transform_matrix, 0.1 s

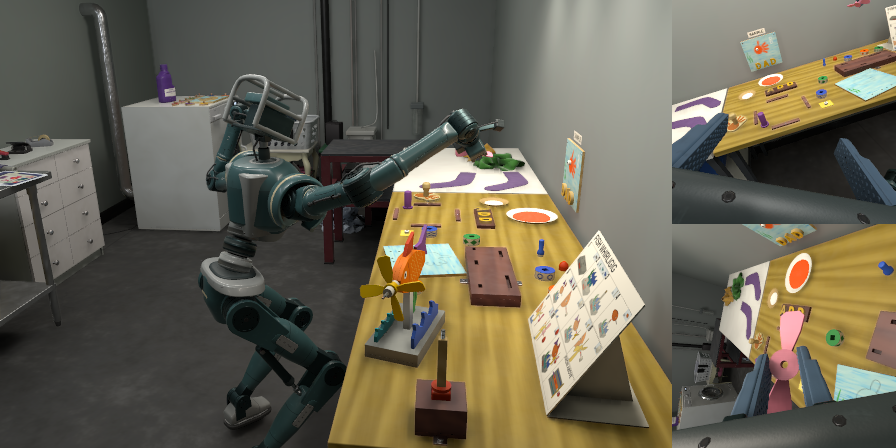R 491 -483 355, 68 53 -51, 2 -71 -71, 27. L 253 327 341, 68 -67 -27, -71 -55 -44, 110. Base. Camera -634 -1783 709, 43 84 -32, 88 -47 -3
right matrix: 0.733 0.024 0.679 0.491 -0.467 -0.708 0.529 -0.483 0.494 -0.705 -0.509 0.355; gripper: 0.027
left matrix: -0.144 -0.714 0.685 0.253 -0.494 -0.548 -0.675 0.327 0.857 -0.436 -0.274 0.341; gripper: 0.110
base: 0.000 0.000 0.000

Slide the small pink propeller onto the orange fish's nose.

right matrix: 0.734 0.023 0.679 0.491 -0.467 -0.709 0.529 -0.483 0.494 -0.705 -0.509 0.355; gripper: 0.000
left matrix: -0.144 -0.714 0.686 0.253 -0.495 -0.548 -0.674 0.327 0.857 -0.436 -0.274 0.341
base: -0.021 -0.034 -0.077
